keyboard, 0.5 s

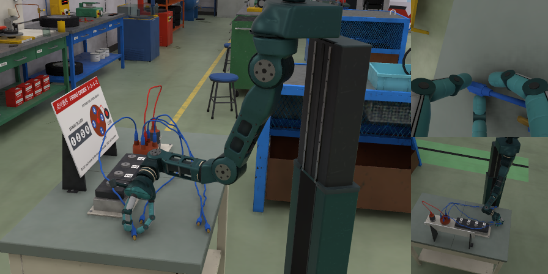R -207 784 1332, -19 83 -53, 28 56 78, 28, tips 0 -21 151, 20 11 151, -20 12 152. Base. Camera 1659, 1 34 94, 100 -3 0

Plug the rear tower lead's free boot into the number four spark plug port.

> a3 r17 w3 k14 q3 j5 z4 thumb 0 -1 0 index -2 -1 0 middle 2 0 0
